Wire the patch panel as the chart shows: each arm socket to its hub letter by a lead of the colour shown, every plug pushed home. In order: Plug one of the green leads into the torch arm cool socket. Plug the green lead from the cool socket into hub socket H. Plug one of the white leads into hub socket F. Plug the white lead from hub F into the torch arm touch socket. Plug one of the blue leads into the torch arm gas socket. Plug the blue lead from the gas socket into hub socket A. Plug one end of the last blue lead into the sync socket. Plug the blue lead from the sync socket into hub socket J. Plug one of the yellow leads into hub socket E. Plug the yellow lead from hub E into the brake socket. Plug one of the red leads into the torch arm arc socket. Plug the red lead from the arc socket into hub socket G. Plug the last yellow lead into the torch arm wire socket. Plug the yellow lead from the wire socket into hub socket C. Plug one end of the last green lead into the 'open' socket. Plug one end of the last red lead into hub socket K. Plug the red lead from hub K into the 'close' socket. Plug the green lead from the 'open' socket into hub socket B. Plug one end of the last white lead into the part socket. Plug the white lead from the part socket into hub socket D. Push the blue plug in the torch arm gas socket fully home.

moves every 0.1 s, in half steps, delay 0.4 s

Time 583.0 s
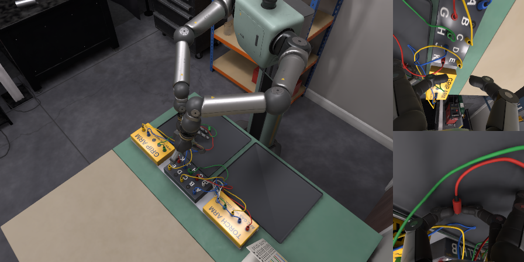C554 R481816469510598481598493516011t500483627i523602629m500512630r477602629e479718551 L474773418475597495448483416036t500528629i523398630m500474631r477397629e564693427

Ri500494505r500493505
Rt500516491i500494505r500493505
Ri500494505m500475482
Rr500496503
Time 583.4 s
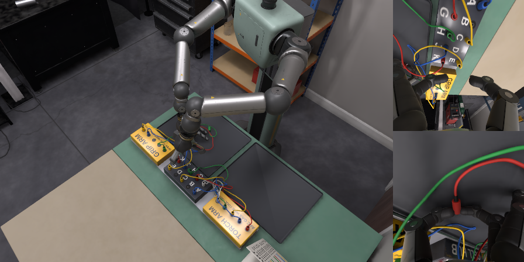C554 R481816469510598481598493516007t500485626i523598633m500509628r477595635e479718551 L474773418475597495448483416036t500528629i523398630m500474631r477397629e564693427

Ri500492506
Ri500492506r500499500
Rr500501499
hold
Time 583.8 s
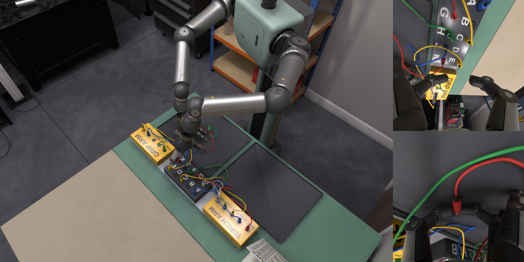C554 R481816469511598481598492516006t500486627i523597634m500510629r477589640e479718551 L474773418475597495448483416036t500528629i523398630m500474631r477397629e564693427

R501498504
R501492504
R500480502
R500466502 L501492504500502500500
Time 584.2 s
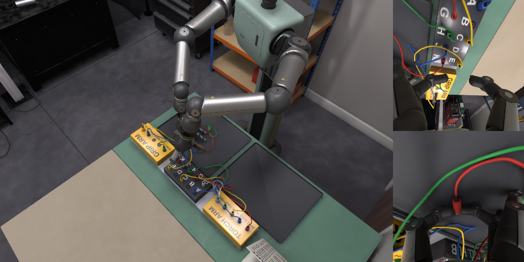C554 R481816469511598481598492516006t500486627i523596635m500510629r477585642e479718551 L474773418475597495448483416036t500528629i523398630m500474631r477397629e564693427

R501452502t500514491i500497502m500476483 L506462510500508502500
R503442505t500511494i500497502m500481488r500503498 L511434521497520503500e518462500
R502434511496510499500t500508496i500497502m500486492r500502499 L521442542494544509500e536460494
R502428517495520497500t500506497i500499501m500488494r500503498 L531468561491566512500e557480485
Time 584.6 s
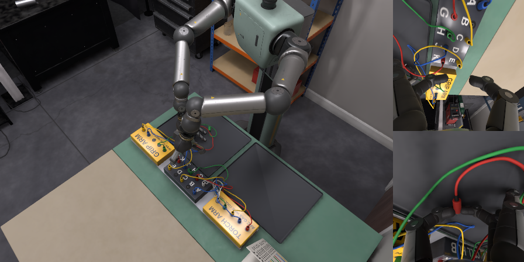C554 R481814469511598482598492516006t500486627i523590639m500510629r477584643e478715552 L473773418475597496448483416036t500528629i523398630m500474631r477397629e564693427

R499416522495528497500m500488493 L537488570486576515500
R499408522493536494500t500507496i500501499r500504498 L536498572483580519500
R497428528488548491500t500508496m500486491e461482561 L536504572480582522500
R495458536485558486500t500510495i500503498m500483489 L538504575478582523500
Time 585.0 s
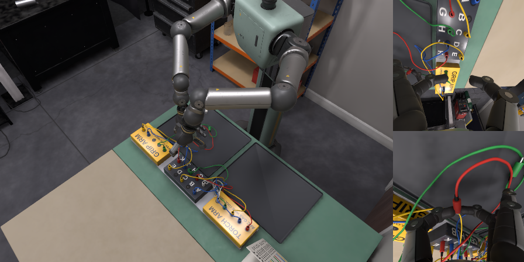C554 R481801470510597479599493511007t500485627i523587641m500510630r477584643e473709557 L477763424470595499430477432036t500528629i523398630m500474631r477397629e574686425

R494486542484566482500t500512493m500481486 L536502574476580525500
R493502546480570479500t500513492m500478484r500499500 L536500574475578527500
R495508546479570476500t500514491m500476482 L536502574472576530500
R495508546478570472500t500516489m500474479r500498501 L536504574470574532500
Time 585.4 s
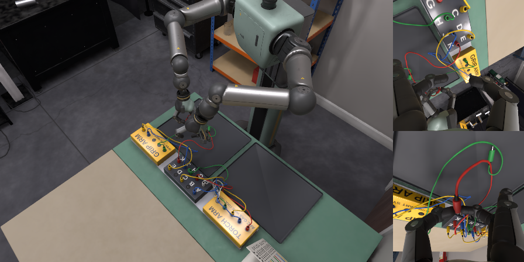C554 R481784474506595469597487480007t500485628i523584643m500510631r477587641e464705571 L484763440458590508410459488036t500528629i523398630m500474631r477397629e589690421

R496508544476568470500m500474480r500496502 L538504573467572533500
R493508546475566467500t500518488m500473479r500495502e493550591 L538504573464570537500
R493506546475564465500 L536516574462568538500
R493506546474562463500r500496502 L527532574463562536500
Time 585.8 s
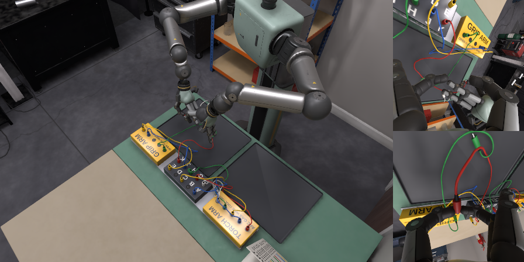C554 R479784483501589453571467438006t500486627i523586642m500510630r477586641e458717590 L492763456447583518431445547036t500528629i523398630m500474631r477397629e602695420

R493508546472560460500 L499552580471546528500
R493510546471556458500 L471568586481530518500e420520491
R491510545469554456500 L448570586491516510500e384518495
R491512545470552454500 L437566584497506505500e367524505
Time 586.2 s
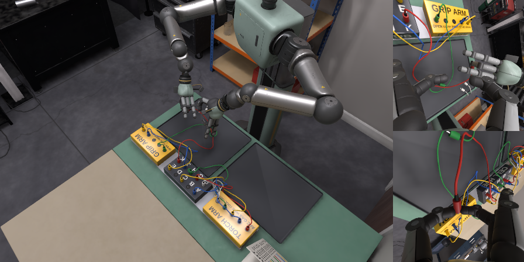C554 R478786493495579439522441422006t500486628i523586642m500510630r477581644e458728610 L499766472437573527482453586036t500528629i523398630m500474631r477397629e611702420

R495526536474538463500 L439552576
R500540525481526475500 L449540566
R503542515487516485500 L461526550
R502532509494508492500t500516489m500474481r500498500 L476518533
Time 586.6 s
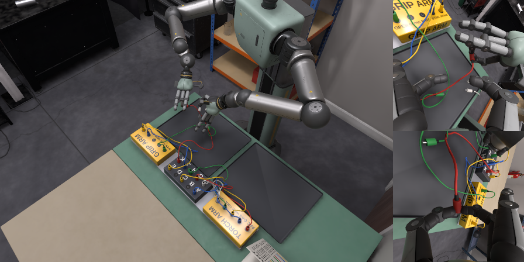C554 R476787502489567426468428439006t500486628i523586642m500510630r477579645e465739631 L491780490435569532506463593036t500528629i523398630m500474631r477397629e589706420

R501518502t500513492i500501499m500479486r500497501 L488508516
R502504500498500500500t500510495i500499500m500484491r500496502
Rt500508496i500501499m500486493r500498501
Ri500504497m500486492r500499500
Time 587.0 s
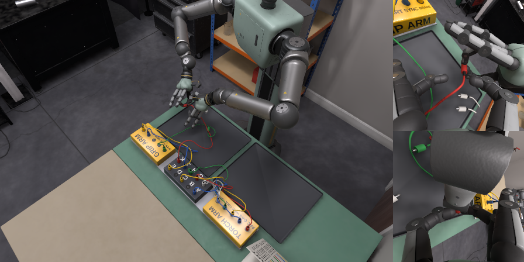C554 R475794506487560421446429455006t500486628i523586642m500510630r477579645e470745639 L482788502434568531506463593036t500528629i523398630m500474631r477397629e574710423

Rt500509495r500501499
hold
R500500498 L500500498
hold
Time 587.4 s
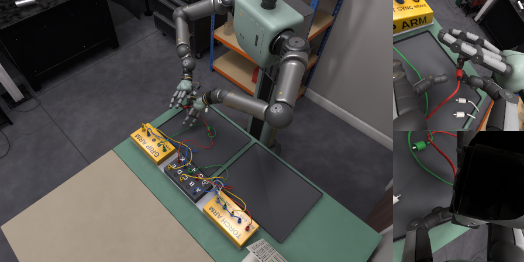C554 R475797507487559420444429457007t500486628i523582644m500510631r477575646e471746640 L480789504434568531506463593036t500528629i523398630m500474631r477397629e571712424

L500498498
hold
R502498500 L502498500
Ri500506496m500485491r500501500
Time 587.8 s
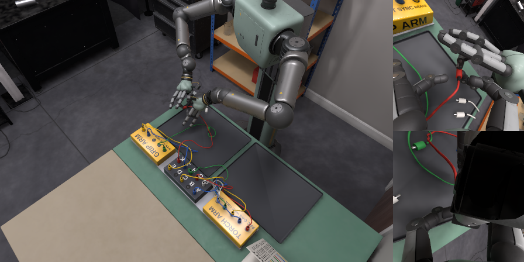C554 R475797506487559420445429457007t500486628i523582644m500510631r477576645e471747640 L480789504434568531506463593036t500528629i523398630m500474631r477397629e571712424

L499504504t500497500m500503500
L494516509t500495500m500505500
L489524510500502500500m500505500
L491524510502502500500t500496500m500505500
L496520509m500505500
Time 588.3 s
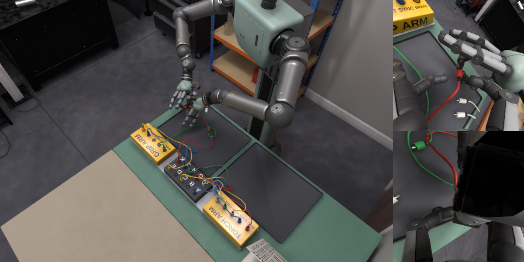C554 R475797506487559420445429457007t500486628i523583644m500510631r477577645e471747640 L480789503434568531506463593036t500528629i523398630m500474631r477397629e570712424

L498512508t500497500m500505500
L499504504t500497500m500505500
L500500502500500502500t500496500m500505500
Lt500496500m500505500
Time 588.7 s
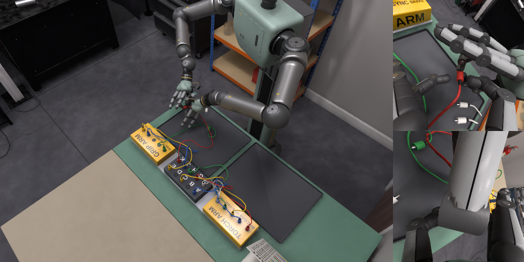C554 R475797506487559420445429457007t500486628i523583644m500510631r477577645e471747640 L477794505434568533507462592026t500523629i523398630m500480631r477397629e568716425

Lt500496500m500505500
Lt500496500m500505500
Lt500500499m500505500
Lt500497498m500505497r500501501
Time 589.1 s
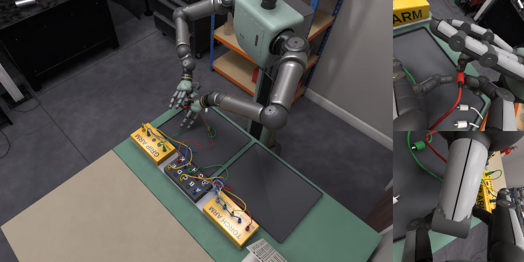C554 R475797506487559420445429457007t500486628i523583644m500510631r477577645e471747640 L477796506434568533507462592016t500520629i523398630m500486631r477397629e567717426

Lt500490493i500503502m500515489r500503503
Lt500483489i500506505m500523481r500506505
Lt500482488i500506505m500525479r500507506
Lt500482489i500506505m500527479r500507505
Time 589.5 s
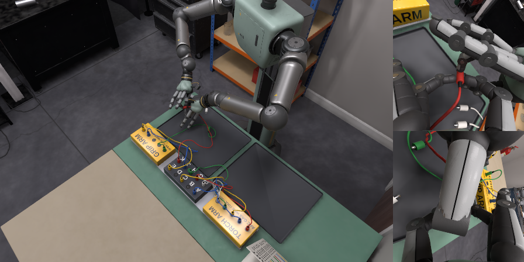C554 R475797506487559420445429457007t500486628i523583644m500510631r477577645e471747640 L477796506434568533507462592011t500518630i523398630m500490632r477397629e567717425

Lt500482489i500506505r500506505
Li500507505r500507505
Li500507504m500528477r500507504
Rt500507496i500505497m500488493
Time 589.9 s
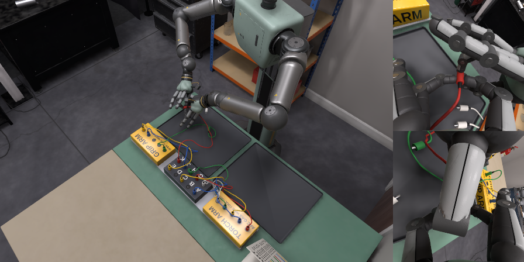C554 R475797506487559420445429457007t500486628i523583644m500510631r477577645e471747640 L477796506434568533507462592008t500516628i523403634m500491630r477403634e567717426

Rt500503499i500502499m500495498 Li500505503r500504503
Rt500499500i500499500m500499500 Li500507504r500506503
Ri500499501m500500499 Lr500505503
Rm500500499 Li500504502r500501500
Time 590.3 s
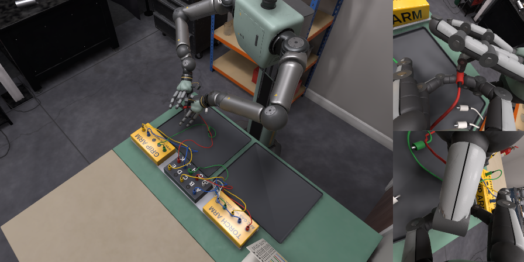C554 R475797506487559420445429457007t500486628i523583644m500510631r477577645e471747640 L477796506434568533507462592008t500516629i523412640m500490631r477412640e567717426

Rt500499499m500501499 Li500502501r500502500
Rt500497500i500504497m500503500r500506497
Rt500493501i500509494m500508499r500511494 Li500502501r500504502
Rt500492501i500513491r500516491
